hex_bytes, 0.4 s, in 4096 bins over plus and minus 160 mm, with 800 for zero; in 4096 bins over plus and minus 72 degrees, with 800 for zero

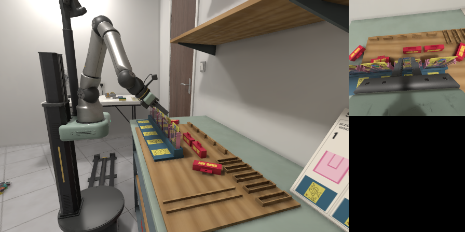R -40 194 811, 71 67 24, 32 1 -95, 22. Base. Camera 364, 1 26 97, 100 -3 0

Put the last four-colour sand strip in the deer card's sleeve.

6EA8038FE800800800E4C800800800
